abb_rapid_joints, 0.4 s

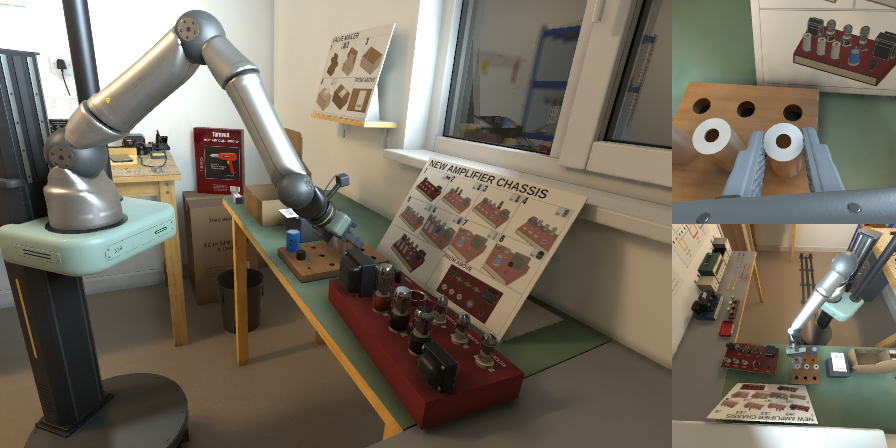R joints -19 44 -17 106 103 44 -133, 643 184 75, 45 61 -66, 80 -60 0, 29. Torso joints 482. Base. Camera 818 -646 411, -24 91 -33, 96 28 6
MoveAbsJ [-18.7,43.7,-17.0,105.9,103.1,44.0,-133.4], vmax, fine, tool0;
g_MoveTo 28.9;
Set_torso [482.2];
Set_base [0.0,0.0,0.0];

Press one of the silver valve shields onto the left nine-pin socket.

MoveAbsJ [-18.6,43.0,-17.2,106.0,102.1,43.9,-132.4], vmax, fine, tool0;
g_MoveTo 0.5;
